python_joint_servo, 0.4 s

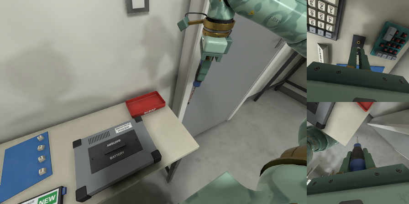R joints 111 70 -75 119 159 -140 -125, 403 -330 274, 1 0 -100, 78 -63 0, 29. L joints 91 74 -93 89 115 -92 -48, 478 490 59, 2 -1 -100, 100 0 2, 8. Torso joints 271. Base. Camera 166 -36 505, 61 -31 -73, -45 -89 0
right.servo_j([1.929, 1.224, -1.312, 2.079, 2.777, -2.441, -2.182])
right.gripper.move(0.029)
left.servo_j([1.580, 1.299, -1.615, 1.547, 2.009, -1.599, -0.843])
left.gripper.move(0.008)
torso.move(0.271)
base.move(0.000, 0.000, 0.000)

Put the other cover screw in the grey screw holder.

right.servo_j([1.930, 1.224, -1.312, 2.079, 2.778, -2.441, -2.181])
right.gripper.move(0.000)
left.servo_j([1.566, 1.296, -1.616, 1.533, 2.002, -1.582, -0.862])
left.gripper.move(0.000)
